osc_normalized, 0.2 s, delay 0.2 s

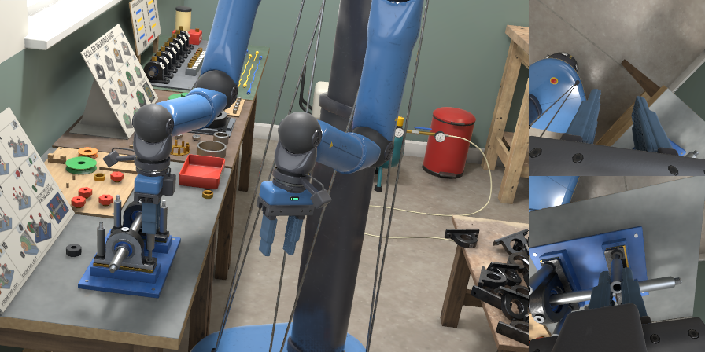R 511 6 131, -1 0 -100, 75 66 0, 15. L 419 277 179, 14 2 -99, 94 -32 12, 40. Base. Camera 1267 1032 832, -66 -63 -41, -72 69 9

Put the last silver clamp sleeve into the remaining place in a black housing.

[0.000, 0.000, -0.033, -0.002, 0.004, 0.000, 0.45, 0.000, 0.000, 0.000, 0.000, 0.000, 0.000, 0.14, 0.000, 0.000, 0.000]
